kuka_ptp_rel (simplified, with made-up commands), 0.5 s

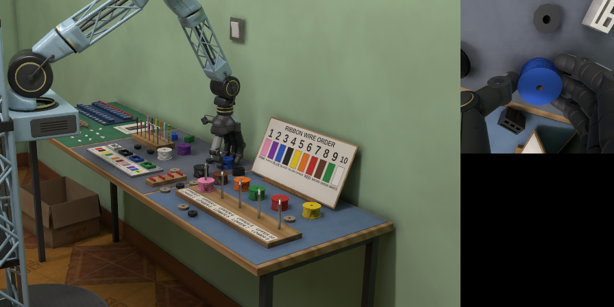R joints 12 50 11 102 -18 29 -15, 728 -41 29, 1 0 -100, 90 44 1, 48, tips 0 -34 175, 30 30 177, 0 37 178, -30 30 177. Torso joints 523. Base. Camera -384 -2140 821, 45 84 -31, 88 -47 1

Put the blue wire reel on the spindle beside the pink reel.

PTP_REL {A1 1.23, A2 -2.10, A3 0.59, A4 1.10, A5 0.27, A6 1.02, A7 -0.92}
GRIP(32.0)
SET_thumb({thumb_x 0.0, thumb_y 3.1, thumb_z -0.4})
SET_index({index_x 0.0, index_y -4.3, index_z 0.1})
SET_middle({middle_x 0.0, middle_y -9.1, middle_z -1.4})
SET_ring({ring_x 0.0, ring_y -4.4, ring_z 0.2})
